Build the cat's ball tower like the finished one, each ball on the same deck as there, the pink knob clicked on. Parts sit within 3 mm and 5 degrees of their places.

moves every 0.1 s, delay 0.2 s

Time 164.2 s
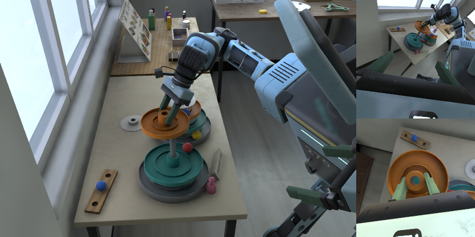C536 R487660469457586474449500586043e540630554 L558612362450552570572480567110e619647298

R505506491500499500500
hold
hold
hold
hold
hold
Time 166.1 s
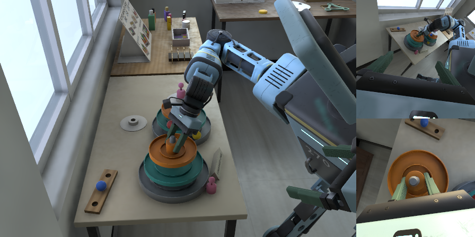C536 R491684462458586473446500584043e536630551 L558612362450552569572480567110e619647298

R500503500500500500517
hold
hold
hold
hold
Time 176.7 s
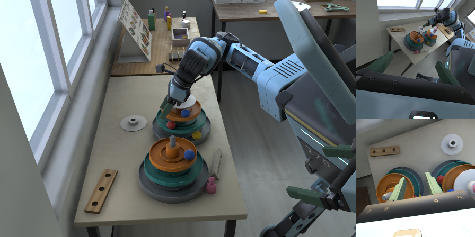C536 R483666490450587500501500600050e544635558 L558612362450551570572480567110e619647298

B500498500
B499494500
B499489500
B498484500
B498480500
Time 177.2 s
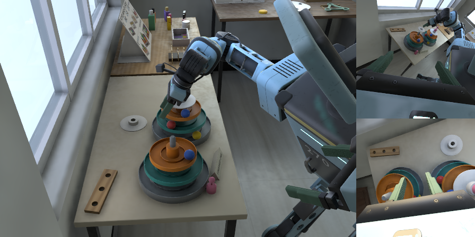C536 R483666491450586500501500600050e543635559 L557612363450551570572480567110e619647298

B497477500
B497474500
B497471500
B497468500
B496466500
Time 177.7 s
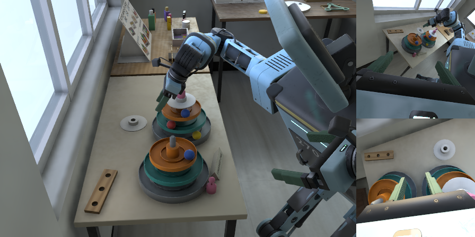C536 R479666501450587500501500600050e540635569 L554612373450551570572480567110e615648309

B496464500
B496462500
B496462500
B496462500
B496462500
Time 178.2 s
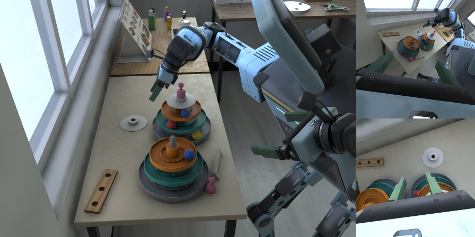C536 R473666519450587500501500600050e533635586 L547612391450551570572480567110e608648326

B496463500
B496464500
B496466499
B496468499
B497471500
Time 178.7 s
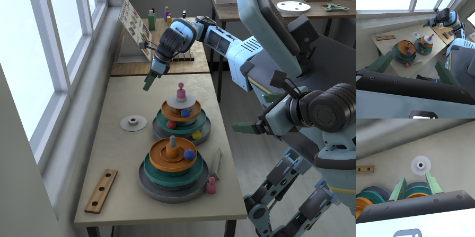C536 R464666540450587500501500600050e526635605 L539612411450551570572480567110e601648345

B497474501
B498478500
B498481500
B498485500
B499490500
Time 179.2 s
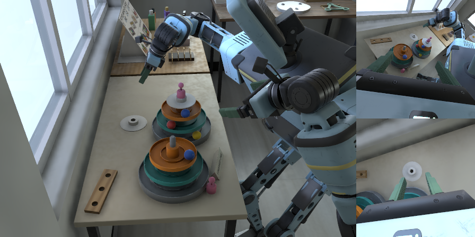C536 R460666552450587500501500600050e520635620 L534612424450552570572480567110e596647359

B499494500
hold
hold
hold
hold
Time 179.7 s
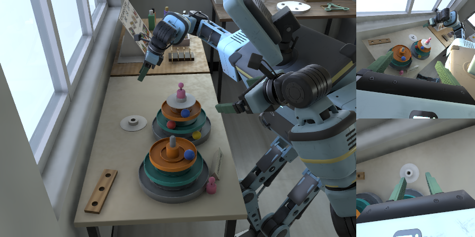C536 R458666557450587500501500600050e519635624 L532612429450552570572480567110e594647364

hold
R497510497
R493521493500499500514
R489533488500493500500
R487542484500486499500
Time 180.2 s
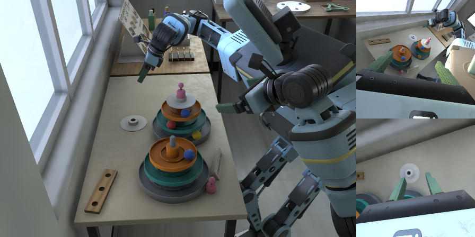C536 R457669556450587500501500600050e518635624 L533612429450551570572480567110e594647364

R487544483500482499500
R487541484500481500500
R487541484500481500500
R487541484500483499500
R490534486500487499500
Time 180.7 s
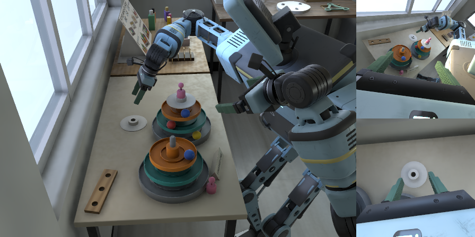C536 R450690548453587488474500597064e515633621 L532612429450552569572480567110e594647364

R493524490499493500500
R496513495
hold
R500500500500499500500
hold
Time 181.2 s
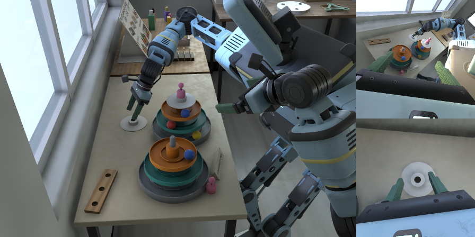C536 R446704542456588480460500592064e508629615 L532612429450552570572480567110e594647364

R500500500500500500500
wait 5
R500500499
hold
hold
hold
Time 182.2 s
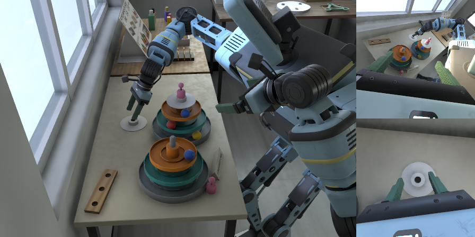C536 R446704542456588480459500591064e508629615 L532612429450551570572480567110e594647364

R500511501
R500522502
R500526502
R500522501
R500513501
hold
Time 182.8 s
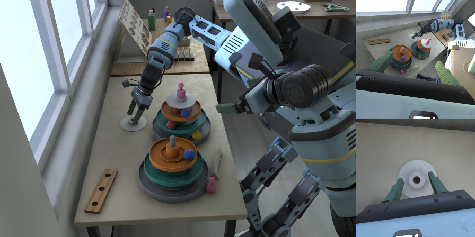C536 R446711543456588480459500591064e506630613 L532612429450552570572480567110e594647364

R500500500
R501500500500500500460
R500500500500500500460
R500500500500500500460
R500500500500500500460
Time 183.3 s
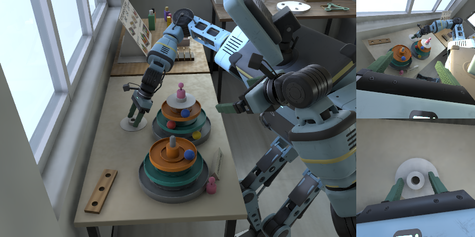C536 R446715543456588480459500591064e505630612 L532612429450551570572480567110e594647364

R500500500500500500490
R500500500500500500490
R500500500500500500490
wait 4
R500489496
R500478491
R500466479500496500500
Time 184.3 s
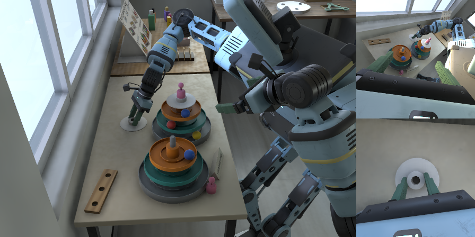C536 R446715543456588480459500591042e505630612 L532612429450551570572480567110e594647364

R500461468500493500500
R500460460500491500500
R500463457500489500500e489474474
R501464455500488500500e489477473
R502465454500488500500e490478471
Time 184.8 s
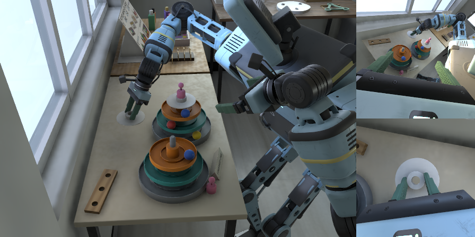C536 R446696528458588476450500586042e503621606 L532612429450552570572480567110e594647364

R504467453500488500500e491480470
R507468452499487500500
R512469453499486500500
R517471454500486500500
R523474455500487500500
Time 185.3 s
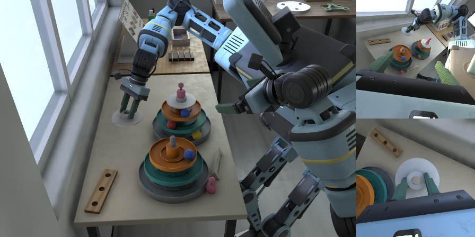C536 R449678503465588467431500572042e498609591 L532612429450552570572480567110e594648364

R529477456500487500500
R536481460499487500500e498491479
R541484464499487500500e495499483
R545489467500488500500e495500483
R547493469500488500500e494502481
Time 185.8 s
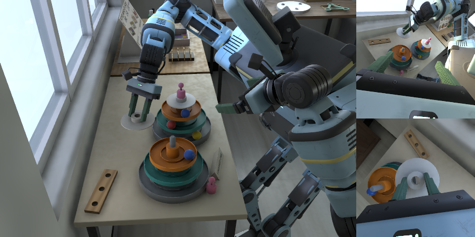C536 R464665480474588459415500553042e496601576 L532612428450552570572480567110e594647364

R548496470500489500500e493505479
R545500472500491499500e493505478
R534507479499494499500e493507480
R520511487499496500500e491514487
R509509495e493513493
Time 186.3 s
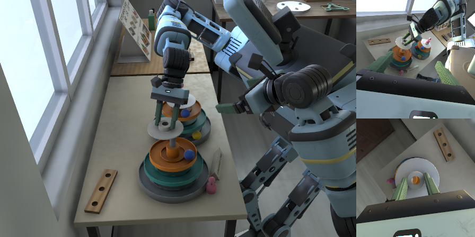C536 R487663465482588456407500537042e493602565 L532612429450552570572480567110e594648364

Re497506498
hold
R500500500
R500501500
R500505500
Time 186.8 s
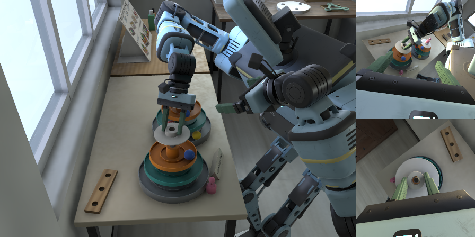C536 R492666461484587454406500534042e490606562 L532612429450551570572480567110e594647364

R501509500
R501511500e497506498
R501512500e496509498
R500517500e495511498
R500521500e494513497
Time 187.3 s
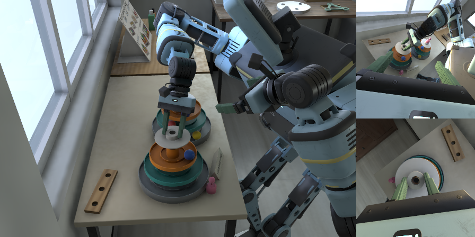C536 R493670461483587454406500534042e490608561 L532612429450551570572480567110e594647364

R500518500e495511498
R500513501e497508498
R501507501
R501502500500500500516
hold
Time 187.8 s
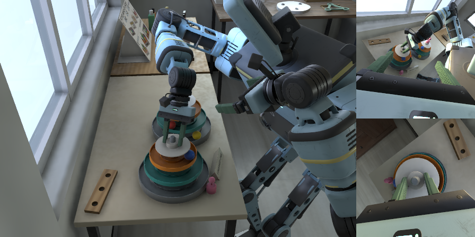C536 R492678461483587454406500534042e487613560 L532612429450552570572480567110e594648364

hold
hold
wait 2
R500491505
R501480512500501500500
R500466519500507500500
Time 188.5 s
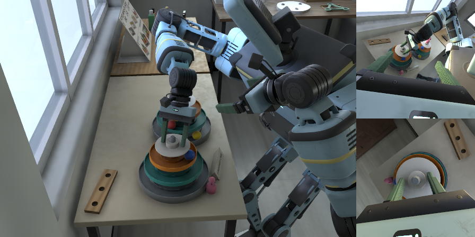C536 R493678461484587454406500534058e487613560 L533612429450551570572480567110e594648364

R497457525500513500500e512482524
R491455527500517500500
R485460528500518500500
R479465528500519500500
R475471528500519501500
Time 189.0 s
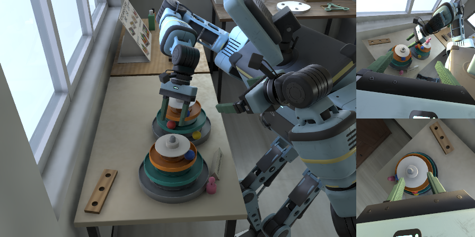C536 R491661472476587457413500549058e492606571 L533612429450551570572480567110e594647364

R471480531500519501500e508499521
R468490534500519500500e505505522
R466505536500518500500e503510522
R469517535500517501500e502513521
R479523524501512500500e499513514
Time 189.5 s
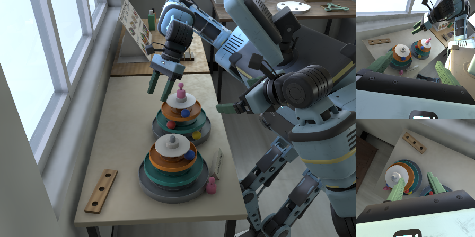C536 R478647488463587467435501576058e498603583 L533612428450551570572480567110e594648364

R489521512501506500500
R497513504
R500505501
hold
hold
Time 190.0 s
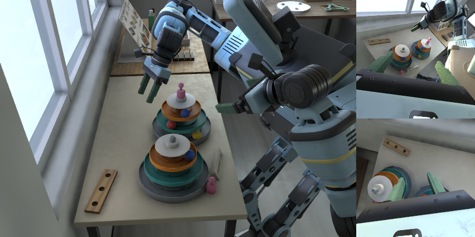C536 R468657499457587475450500586058e498608590 L532612428450551570572480567110e594648364

hold
Le509493497
Le519485494
Le524483493
Le522482495
Le521483496
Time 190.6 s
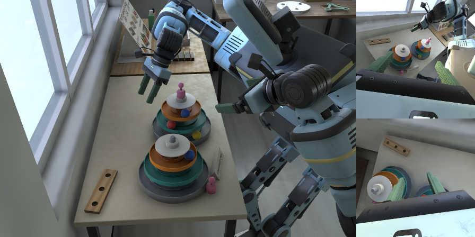C536 R468657499457587475450500586058e498608590 L532612429450552569572480567110e598645363

L500500500e519484497
R500500500e501499500 Le518485498
Re500502500 Le516485499
hold
hold
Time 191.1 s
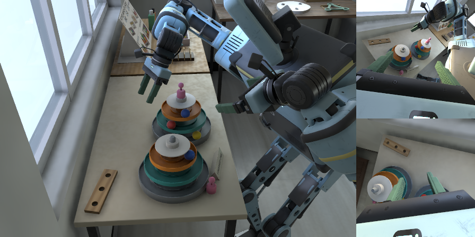C536 R468657499457587475450500586058e498608590 L532612429450552569572480567110e609636361

hold
hold
L498509503499499499460
L496520508498498498460
L493533512496496496460e501501500
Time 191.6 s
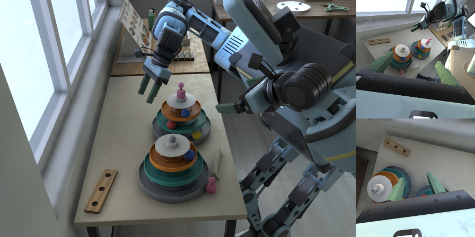C536 R468657499457587475450500586058e498608590 L532612429450552569571480567110e611634361

L491542515493494494467
L491547517492493494500
L491549518491493493500
L491550517491492492500
L491549517490492492500
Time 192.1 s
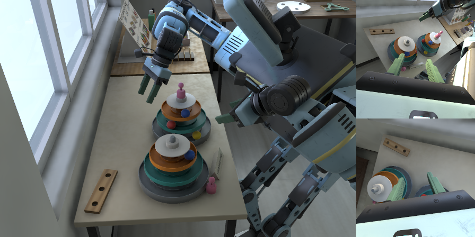C536 R468657499457587475450500586058e498608590 L528633436449563558563482575056e609635361

L491549515490492492500e474497507
L492549514490492492500e473498507
L495551510490492493500e474502507
L496552506490492493500e476507508
L498552502491492493500e477511508
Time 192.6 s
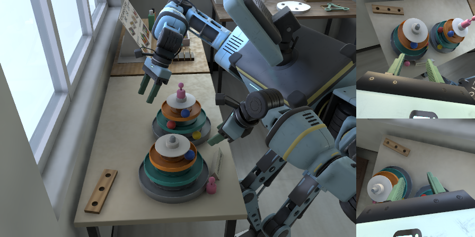C536 R468657499457587475450500586058e498608590 L524659445452579538549488586056e597635364

L499552501492492493500e478511509
L500552500492493493500
L500548499493494494500
L500537498495496496500
L500525499
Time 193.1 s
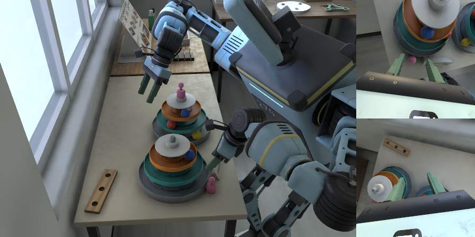C536 R468656499457587475450500586058e498608590 L523685446459589520537497593056e585640368

L501512500
L501504500
hold
hold
L499509502
L499520504
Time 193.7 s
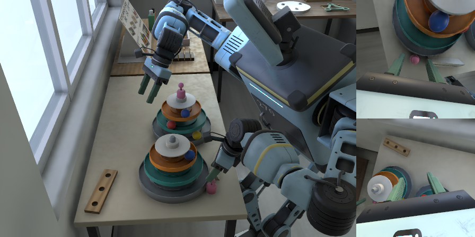C536 R468657499457587475450500586058e498608590 L523697446461591514533499594056e582646369

L500532503e497516503
L500537501e499519503
L500532500e500518503
L500523500
L500512500
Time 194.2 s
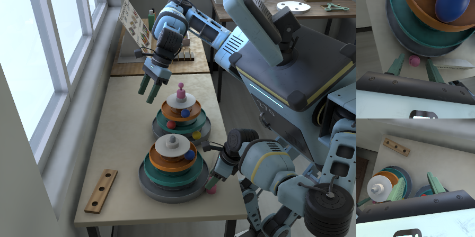C536 R468657499457587475450500586058e498608590 L523707447461591514533500594056e581653370

hold
hold
L500500500500500500460
L500500500500500500460
L500500500500500500460
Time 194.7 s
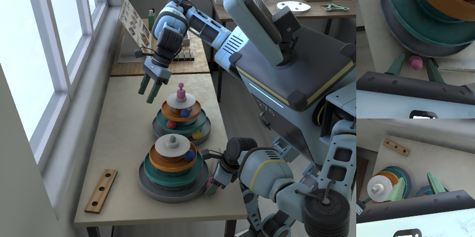C536 R468657499457587475450500586058e498608590 L523715447461591514533500594056e581657371

L500500500500500500460
hold
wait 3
L500490500
L500478500
L500463500
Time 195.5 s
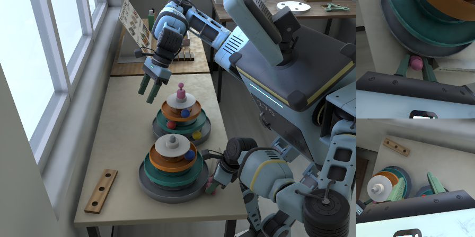C536 R468657499457587475450500586058e498608590 L523715447461591514533500594032e581657371

L499454501500501500500e498470498
L498448501499502500500
L497447502
L496447503500502500500
L494448504500503500500e496469505
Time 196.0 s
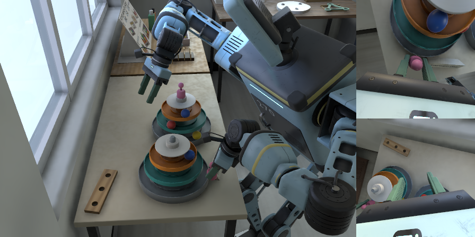C536 R468657499457587475450500586058e498608590 L523695447461591514535500594032e580645370

L490448505500503500500e494470508
L485450507500503500500e490471512
L478455512
L470461516500502500500
L462473520500503500500
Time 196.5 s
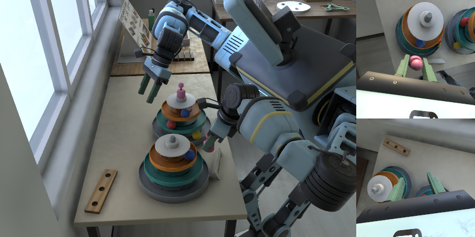C536 R468657499457587475450500586058e498608590 L518667449462591516539500592032e577629374

L457487522
L457505521500502501500
L462519519500502501500
L475525512
L487523505
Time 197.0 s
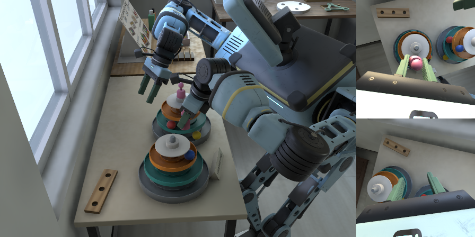C536 R468657499457587475450500586058e498608590 L499656460463591518543500590032e562623388

L496513501
hold
L500501500
hold
hold
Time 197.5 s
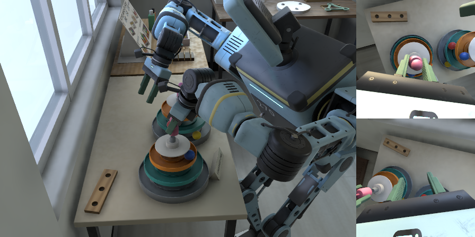C536 R468657499457587475450500586058e498608590 L492665463463591518544500590032e558628392

hold
L499503501
L498507502
L498511502
L499512501
L500513501
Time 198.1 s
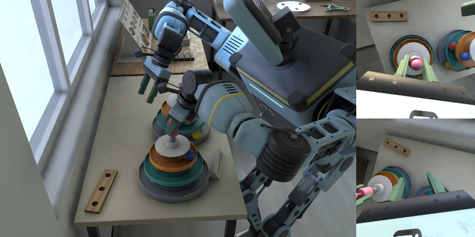C536 R468657499457587475450500586058e498608590 L491666463463591518544500590032e557629392

L500514500
L500515500
L500515500
L500515500e500505499
L500519500e499506500
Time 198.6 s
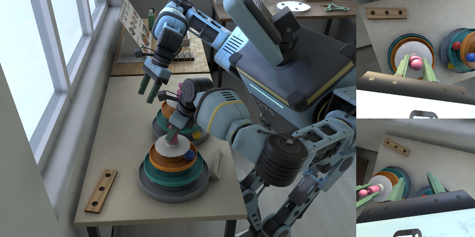C536 R468657499457587475450500586058e498608590 L491673464463591518544500590032e557633392

L500520500e499506500
L500521500
hold
hold
L500513500
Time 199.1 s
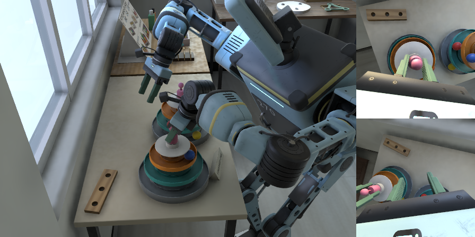C536 R469656499457587475450500586058e498608590 L491674464460590519544501590032e557632391

L500506500
L500501500
L500497500
L500496500
hold
hold
